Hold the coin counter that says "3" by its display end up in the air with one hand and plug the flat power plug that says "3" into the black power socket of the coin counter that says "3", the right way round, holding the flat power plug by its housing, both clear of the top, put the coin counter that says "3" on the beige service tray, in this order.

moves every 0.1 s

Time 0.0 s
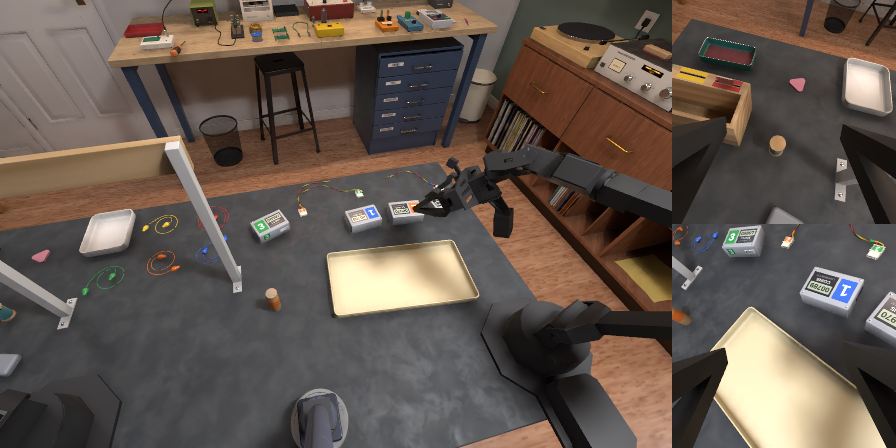C550 R543618362440577522555521581066 L315608311479571567594497533066

R499495501501500501460 L499496501501500501500
R496496503503498500460 L502494499499502502500
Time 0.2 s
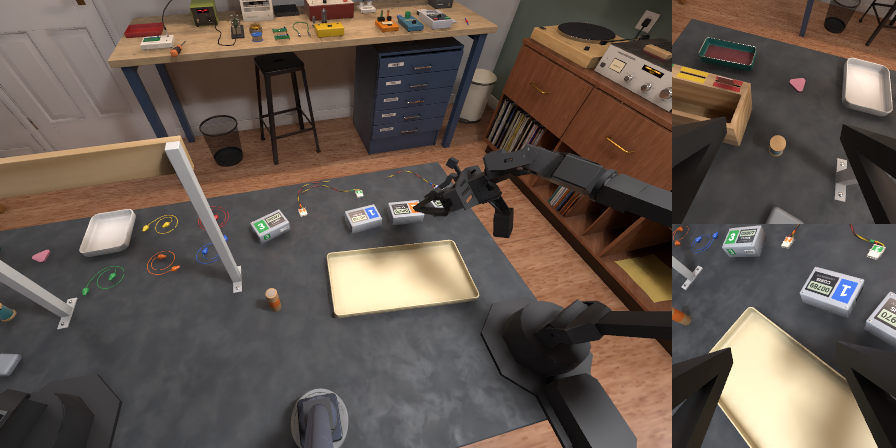C550 R543618362440577522555521581060 L315608311479571567594497533066

R492496505506495499460 L508493497496505503500
R485499508511489497460 L518492492491511505500
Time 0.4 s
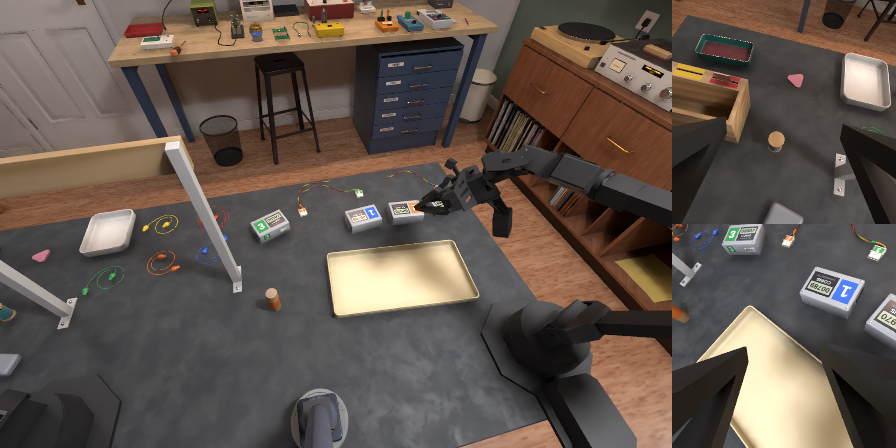C550 R542619362440577522553518583037 L317608311480573566595497531066

R477500510516483495460 L528491486485517507500
R471503512520478493467 L537492481480522507500
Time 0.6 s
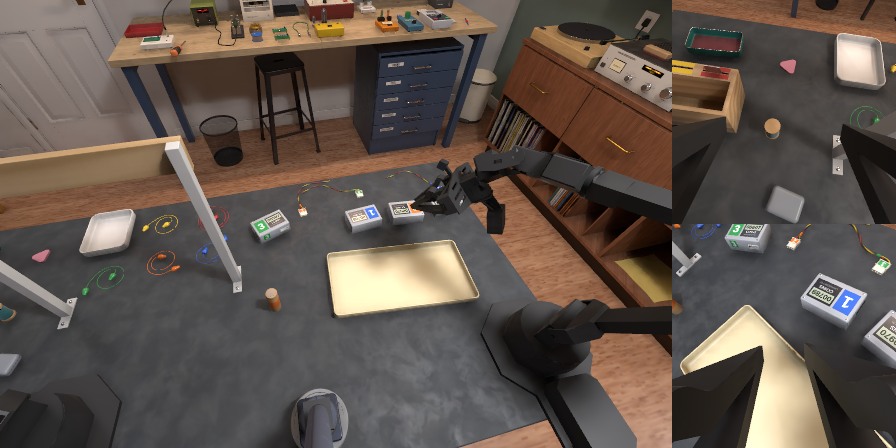C550 R539620363441578522545509589019 L321608308485578561598502521066

R468504512522475492500 L543494478478525507500
R466504513523473491500 L546495477477527506500
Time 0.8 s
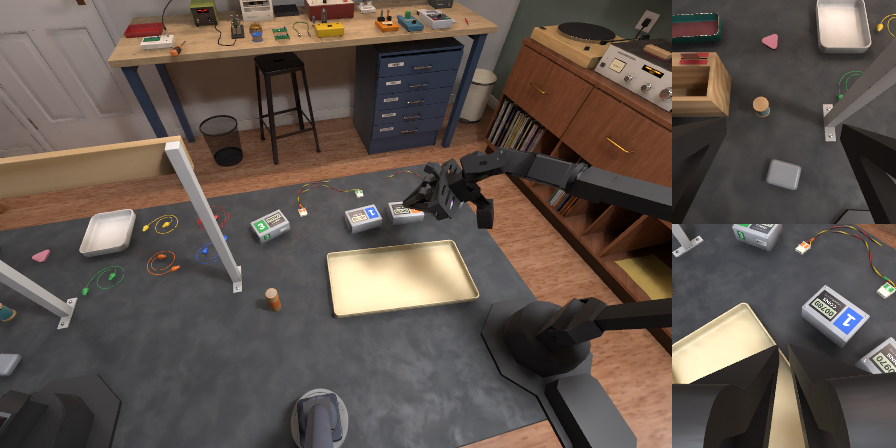C550 R534622365442578522531496595001 L329608305491584553600507507066

R466504514524472491500 L548497476477529505500
R465503514524472491500 L549499477477531504500
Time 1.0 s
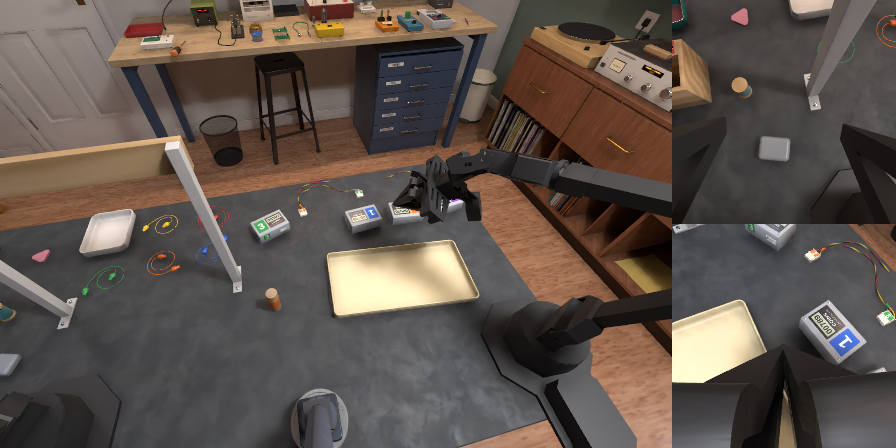C550 R529623367443579523515482597000 L337608301497591542599508489066

R464503514524472491500 L551503477478535502500
R464503514524472491500 L552504479480538502500
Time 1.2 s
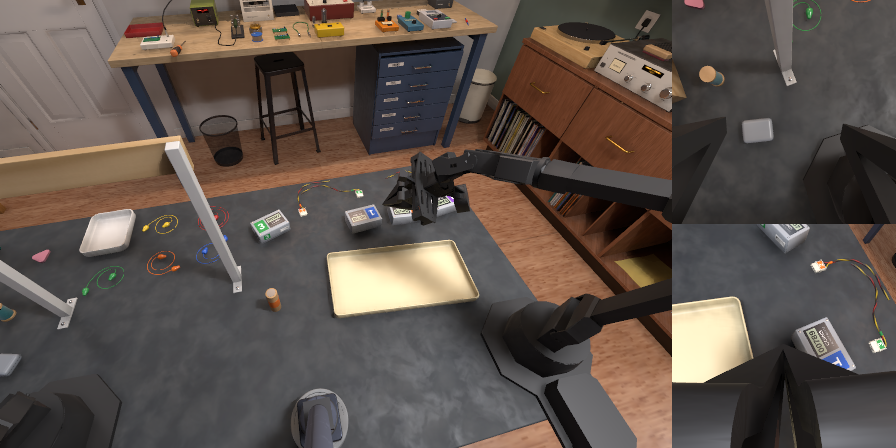C550 R524625369444580524497470595000 L345609298504595531595506469066

R464504514523472491500 L551505480482541501500
R465504514523472492500 L548507482484543500500
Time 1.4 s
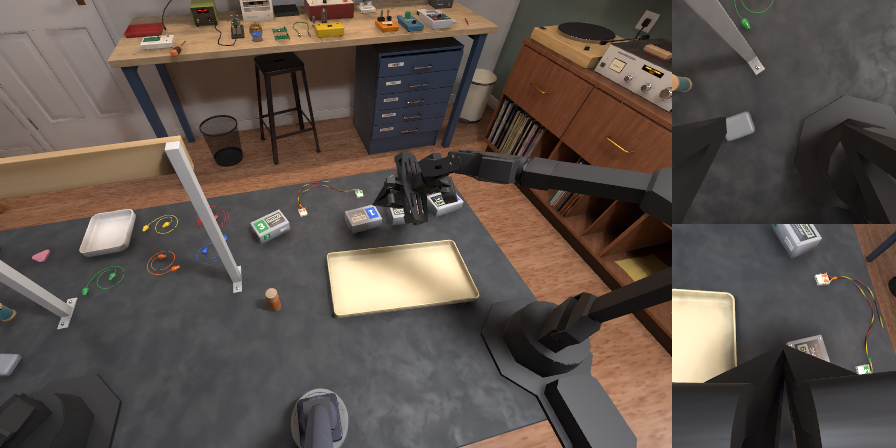C550 R519627371445580524480459589000 L353610295509598520585503448066

R465504514523472492500 L544508484486545499500
R465503513523472492500 L540509487489546498500
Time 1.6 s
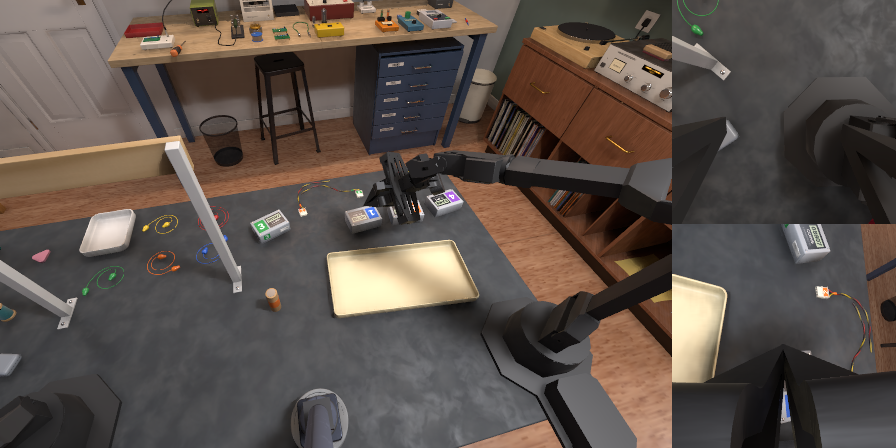C550 R514629372446580525464451579000 L360611292514599510569498428066

R465503513523472491500 L537509490490546497500
R464503512523472491500 L535509492491546497500
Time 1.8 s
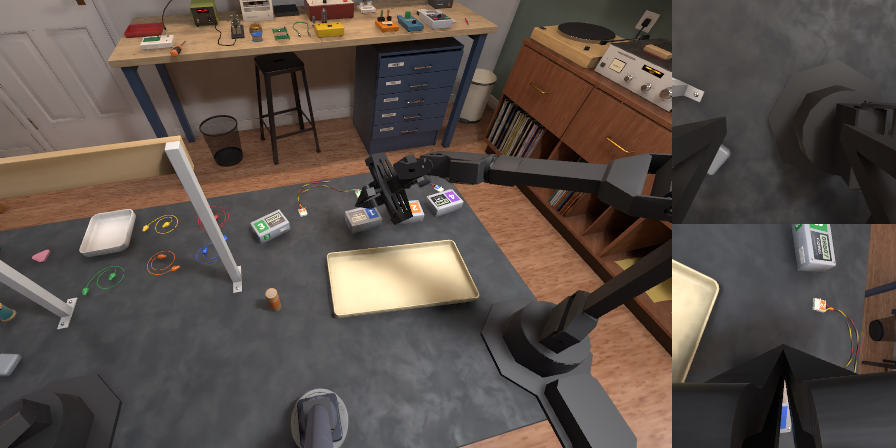C550 R509631374446580526449445565000 L366613291517599501548492413066

R464503513523471492500 L534510494493546496500
R464502513523471492500 L534512496494547496500
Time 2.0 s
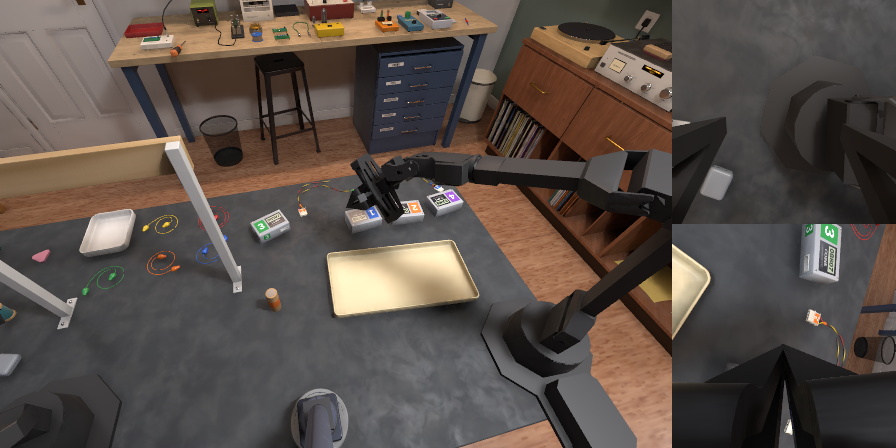C550 R504632376447580526435441549000 L372614290517598492523488403066

R464502514523471492500 L533513498495546495500
R464502514523472492500 L534514501496546495500
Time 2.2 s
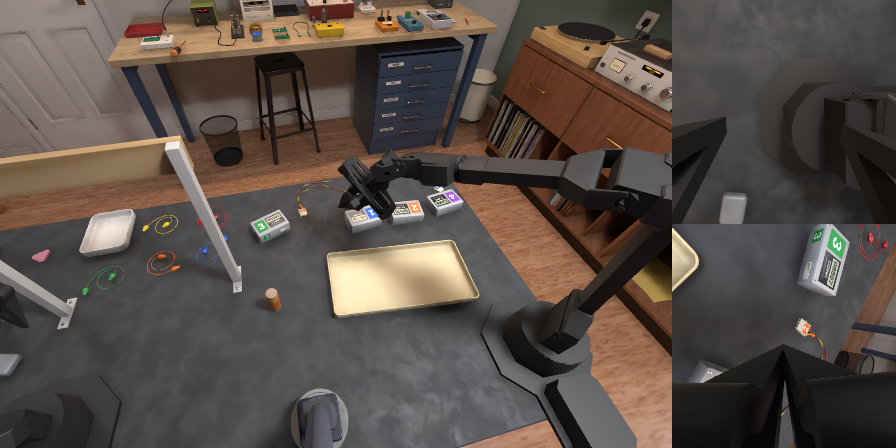C550 R499634378447580527425441530000 L377616290517597485497485401066

R464502514523472492500 L535515503497546494500
R464502514523472492500 L537517506498547494500
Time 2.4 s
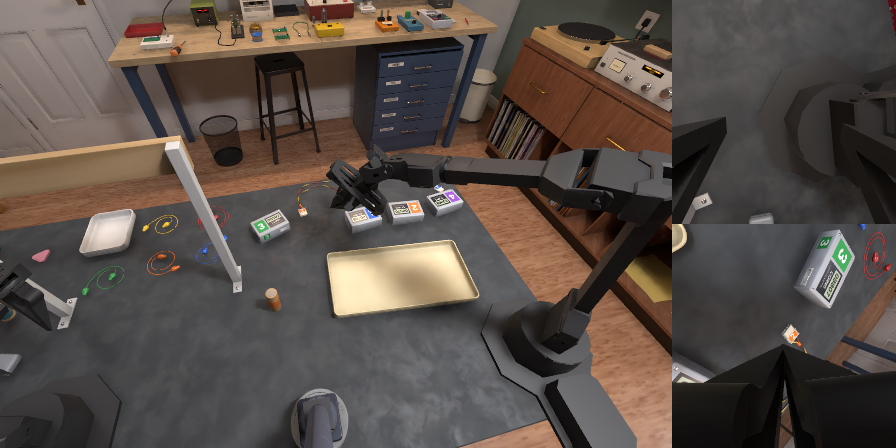C550 R494636380447580528419443510000 L382619290515597479471484406066

R464502513523471492500 L540518509500547493500
R464502513523471492500 L544518515502546493500
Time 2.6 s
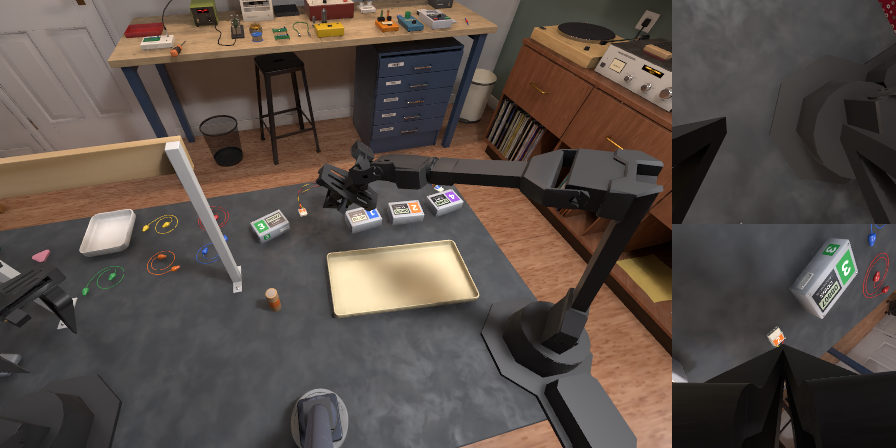C550 R489638382447580529415448489000 L388622292512596475446485417066

R464502512523471492500 L548517521504546493500
R464501512523472492500 L550516525506545494500
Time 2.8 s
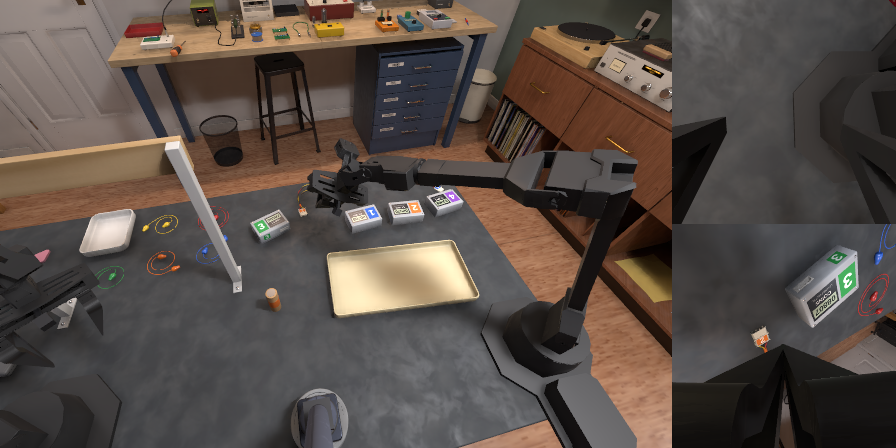C550 R484640383447579530416456469000 L396625294509596473426488434066

R464500512523472492500 L549514528509545494500
R464500513523472492500 L547511525510545496500
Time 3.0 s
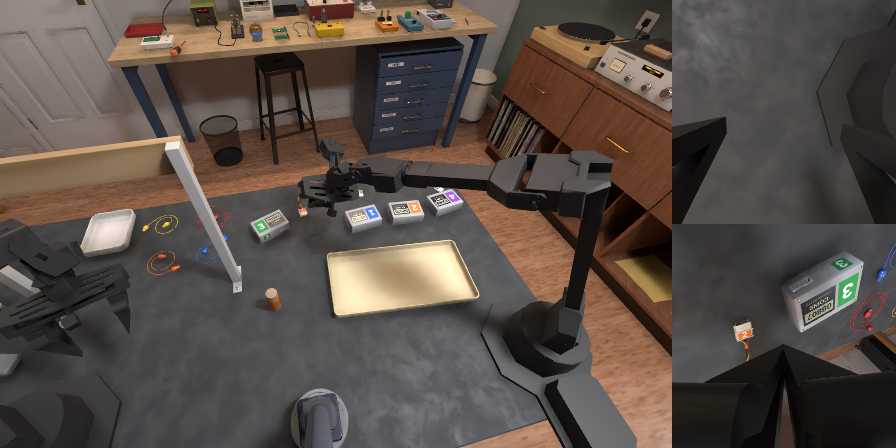C550 R479641385447579531420465451000 L403628298505597475411493455066

R464500512523472491500 L544507520510546498500
R466501511522472491500 L541501512509545500500
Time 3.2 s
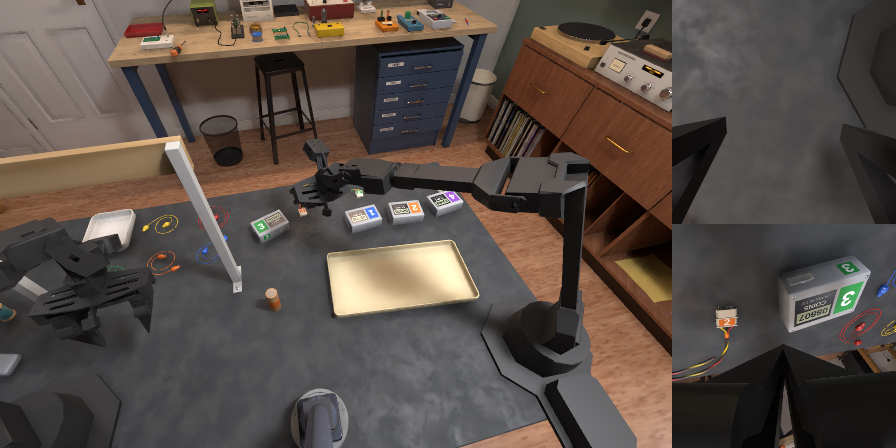C550 R474643387447578532428477435000 L410630301500598479402495479066

R467501511521473492500 L538496505508543502500
R472499510518477494500 L533493500507537502500
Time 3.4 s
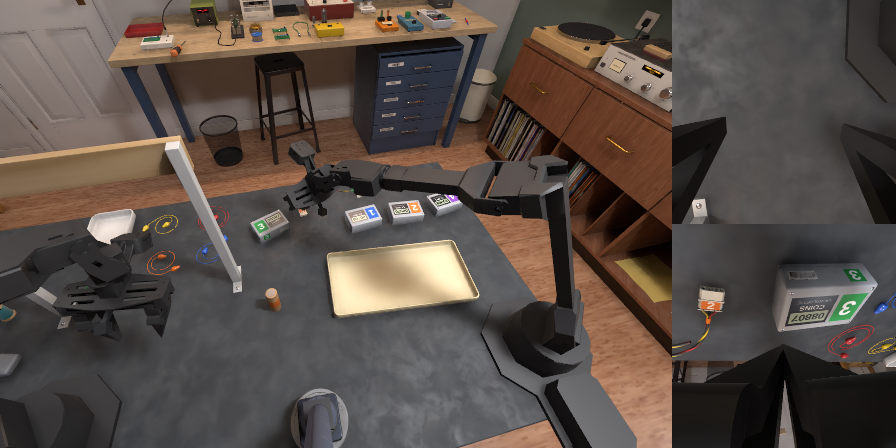C550 R469645389446578532438490422000 L415630301494598483400494503066

R478497508514483496500 L526492498506529502500
R484493506510489498500 L518493498504519501500
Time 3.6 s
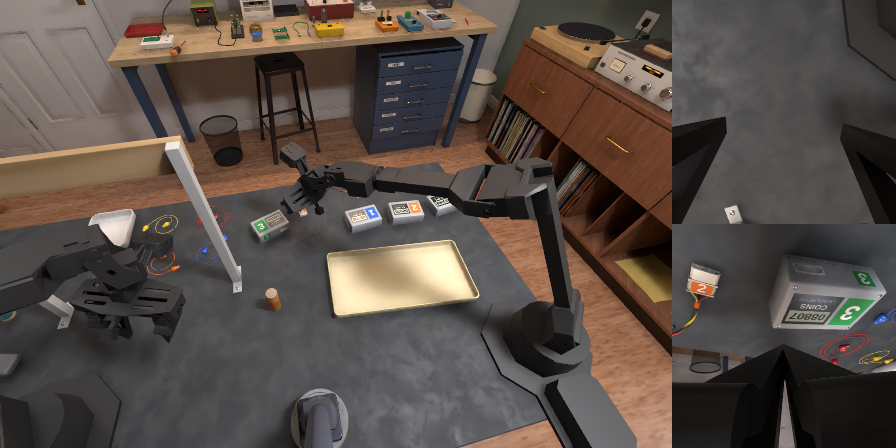C550 R467646390446577533446497416000 L419629300490599487402493519066

R489491503
hold
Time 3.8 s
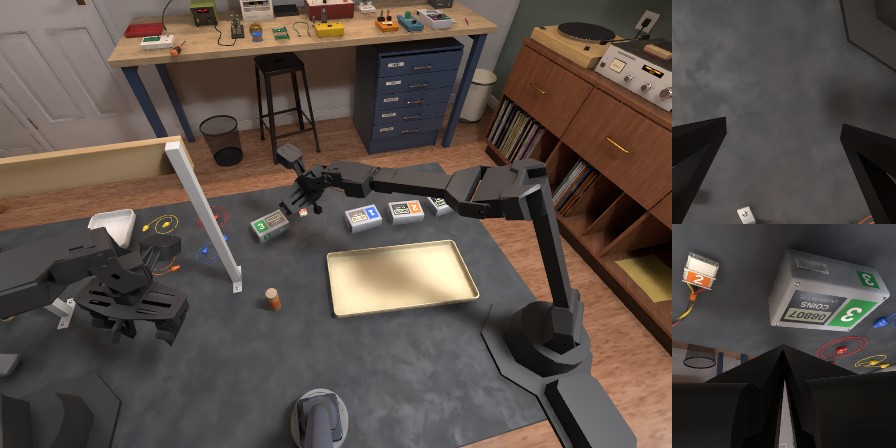C550 R465646390446577533448500415000 L420629300489599488403492523066

hold
R495490501
R491491504502499502500
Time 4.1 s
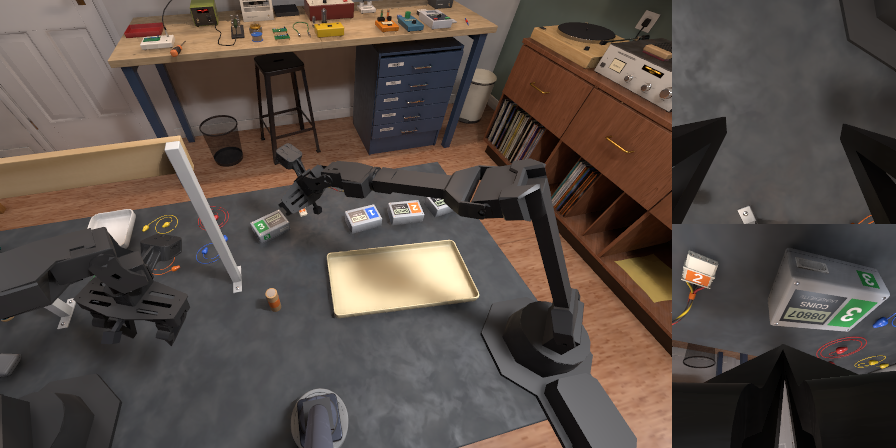C550 R465646391446577533448500414000 L420629300489599488403492524066

R486494508503498501500
R479497513503498500500
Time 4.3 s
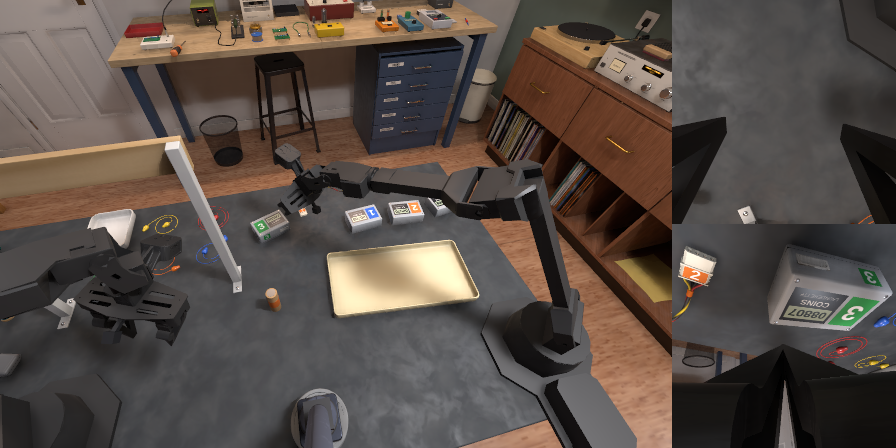C550 R464647391445577533449500414000 L420629300489599488403492524066

R473500517504497499500
R469502520504497499500
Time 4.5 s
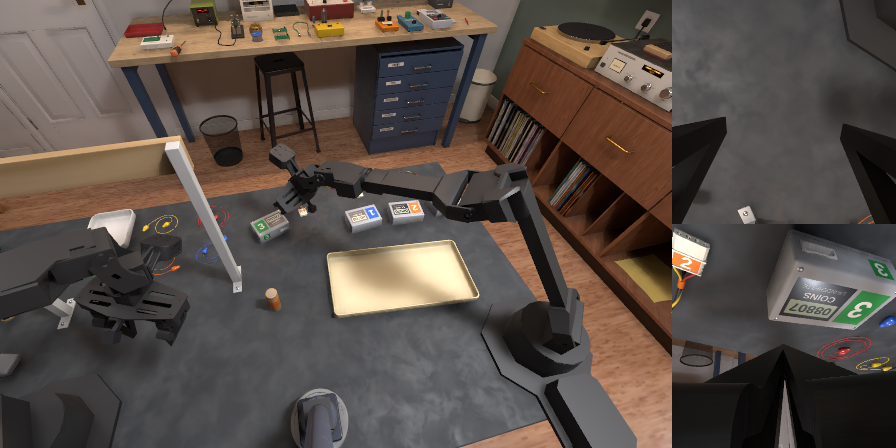C550 R461648394446577533450502414000 L420629300489599488403492524066

R468503520504496499500
R470504519504497499500
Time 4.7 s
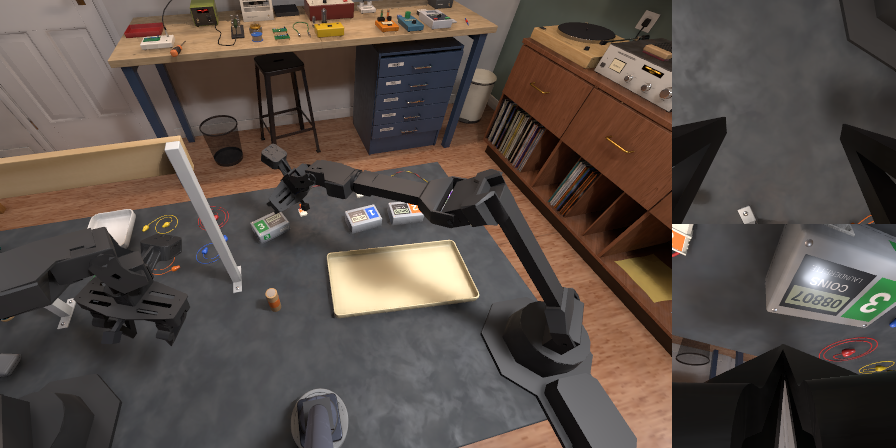C550 R456651397447578533452504413000 L420629300489599488403492524066

R474506516504497499500
R481509511
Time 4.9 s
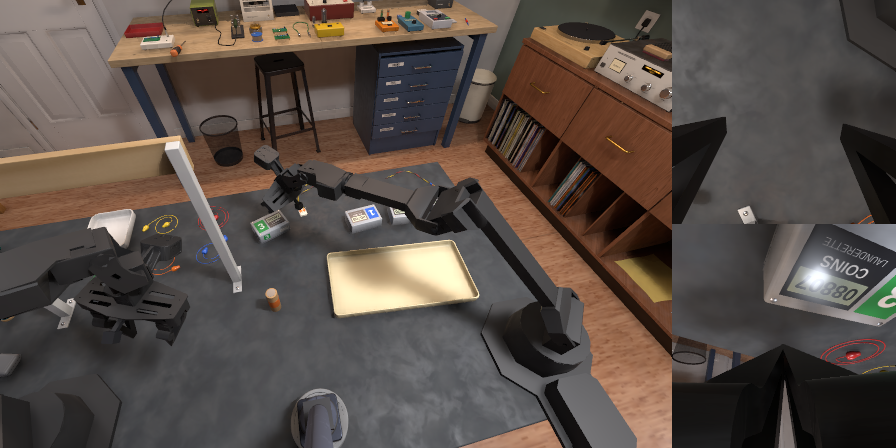C550 R452654400448578533453506412000 L420629300489599488403492524066

R488509506502499500500
R497501497499499498500
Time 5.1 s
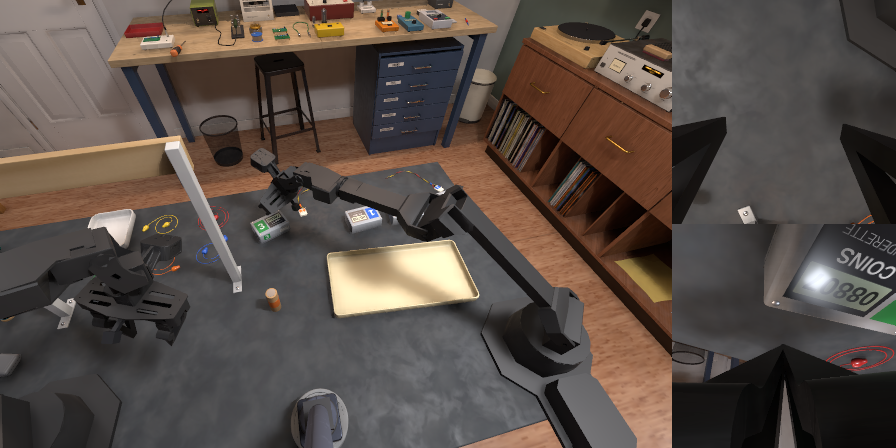C550 R450657401448579534454507412000 L420629300489599488403492524066

R506491489497499494500
R513484482496499493500
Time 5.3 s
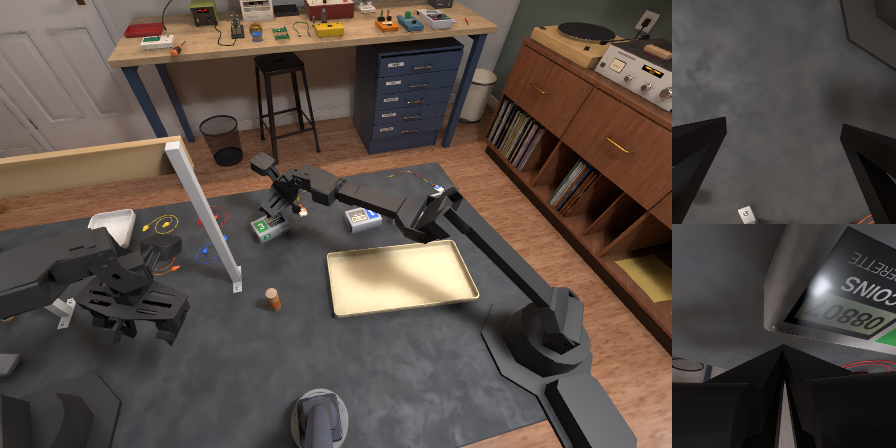C550 R451660400452581532454507412000 L420629300489599488403492524066

R516481477496498494500
R518480473498498496500
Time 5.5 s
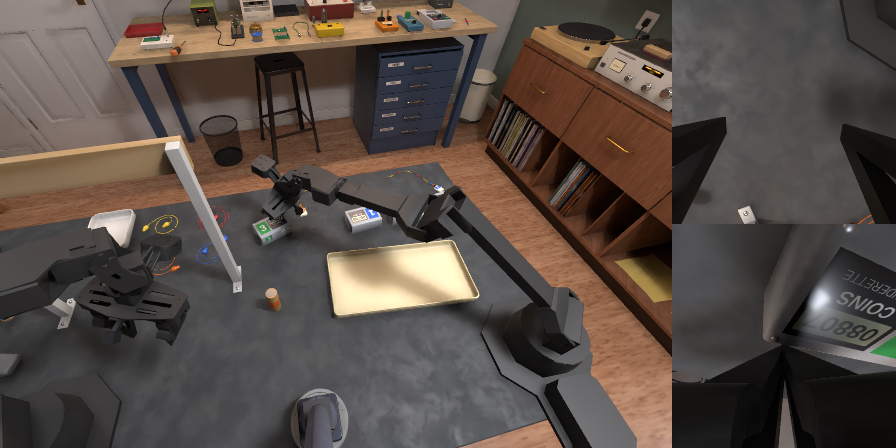C550 R454660398455585529454507411000 L420629300489599488403492524066

R518483469499497498500
R516483467500497501500
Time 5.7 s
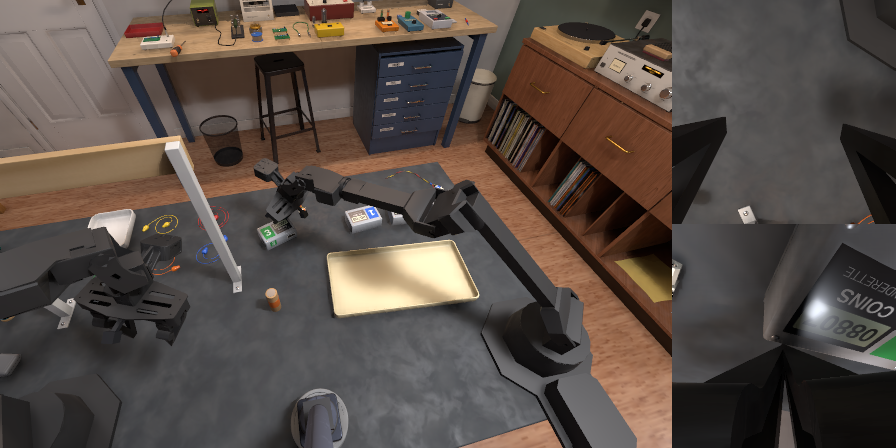C550 R458660393458587527456507411000 L420629300489599488403492524066

R513484466501496502500
R510483464501495503500
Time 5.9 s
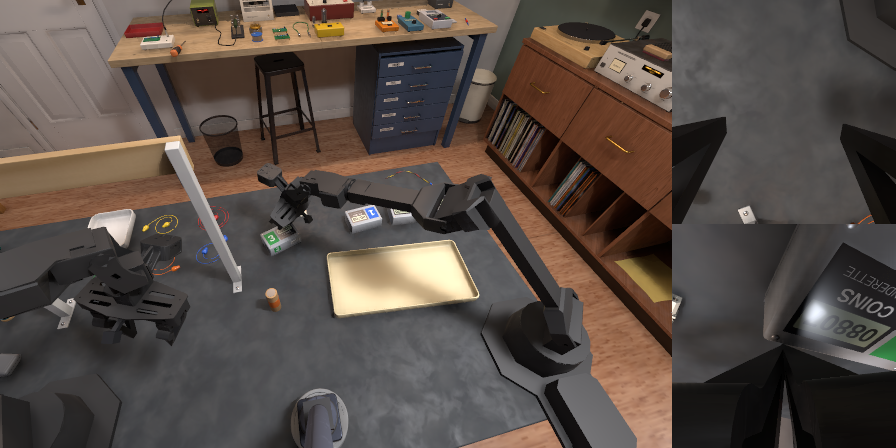C550 R461660388459587526457506410000 L420629300489599488403492524066

R508483462501495503500
R505483459501494503500
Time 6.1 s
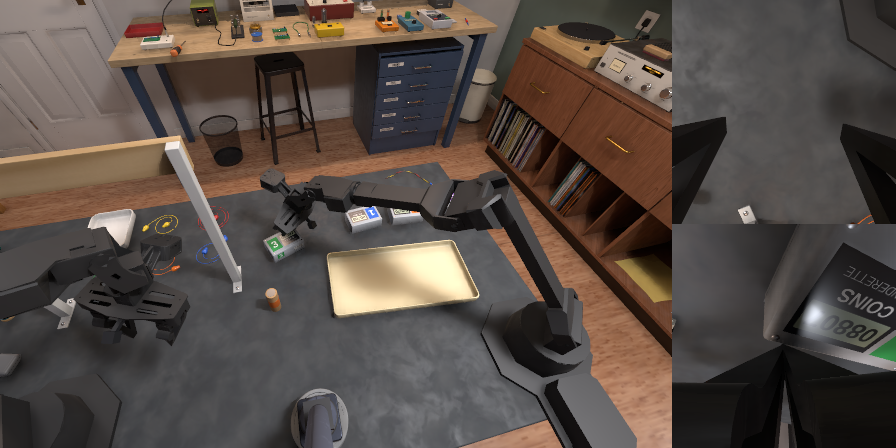C550 R463660383458587525459506409000 L421629300489599488403492524066

R503483458501493503500
R499484457501493503500
